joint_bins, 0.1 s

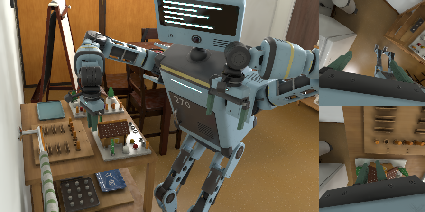R joints 136 31 -108 95 108 -82 66, 520 -150 121, -1 0 -100, -10 -99 0, 22. L joints 23 126 35 126 -43 90 -132, 316 295 289, 0 0 -100, 0 -100 0, 110. Torso joints 414. Base. Camera 1106 756 740, -65 -62 -43, -72 69 8

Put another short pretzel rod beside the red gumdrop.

123 128 126 119 125 131 119 51 128 128 128 128 128 128 128 255 128 128 128 128
